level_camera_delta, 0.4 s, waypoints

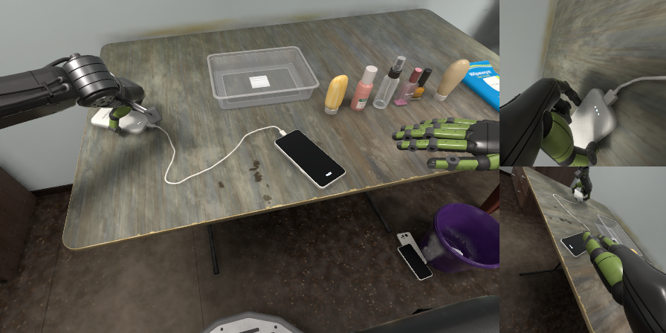R 327 367 259, -22 97 7, -84 -22 49, 30, tips 56 104 74, 26 143 97, 4 153 102, -18 145 98, -40 122 85. L -295 437 488, -42 90 11, -26 -1 -97, 41, tips 15 -8 118, 15 -84 119, 7 -45 63, -10 -42 56, -22 -42 51. Camera 1191, 0 79 62, 100 0 0

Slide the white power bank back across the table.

R500500500500501500501t501500500i500500500m499500500r500500500l500500500 L470500540501532500486t500489500i501512498m500501501r500500500l500500500
